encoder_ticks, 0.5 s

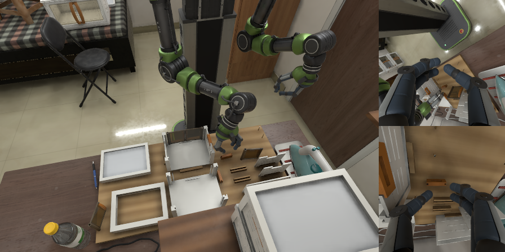R joints -35 0 102 -33 -105 -72, 430 -29 93, 10 18 -98, -23 96 15, 33, tips 0 -27 145, 12 24 146, -12 23 147. L joints 17 -21 141 0 -109 -152, 271 236 217, -29 -41 -87, 65 58 -49, 7, tips 0 12 143, 12 -11 145, -12 -13 145. Torso joints 684. Base. Camera 830 -273 842, -59 11 -80, 20 98 -1
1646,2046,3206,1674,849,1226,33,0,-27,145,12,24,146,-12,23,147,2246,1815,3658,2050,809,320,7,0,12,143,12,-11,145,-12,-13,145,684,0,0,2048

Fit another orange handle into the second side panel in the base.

1664,2035,3205,1728,963,989,22,0,-20,145,12,19,147,-12,19,147,2246,1815,3658,2050,810,320,15,0,17,146,12,-15,147,-12,-15,147,684,0,0,2048
